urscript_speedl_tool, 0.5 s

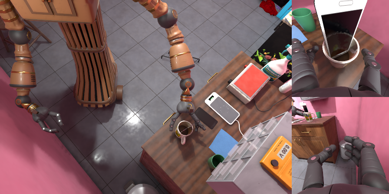R -402 1067 268, 82 13 -56, -56 2 -83, 22, tips 0 -21 145, 23 19 147, 0 19 147, -23 18 146. L 265 1023 259, -2 48 -88, -100 0 2, 117, tips 0 68 146, 23 -100 132, 0 -66 147, -23 -99 132. Camera 1873, 6 92 39, 100 -6 0

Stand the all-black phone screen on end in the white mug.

speedl(in_tool([0.000, 0.000, 0.000, 0.00, 0.00, 0.00]), a=5) # right
rq_move(209) # right
set_thumb([0.000, 0.000, 0.000]) # right
set_index([0.000, 0.000, 0.000]) # right
set_middle([0.000, 0.000, 0.000]) # right
set_ring([0.000, 0.000, 0.000]) # right
speedl(in_tool([0.001, -0.022, -0.113, -0.04, -0.03, 0.10]), a=5) # left
rq_move(84) # left
set_thumb([0.000, -0.019, 0.000]) # left
set_index([0.000, 0.000, 0.000]) # left
set_middle([0.000, 0.031, 0.000]) # left
set_ring([0.000, 0.000, 0.000]) # left
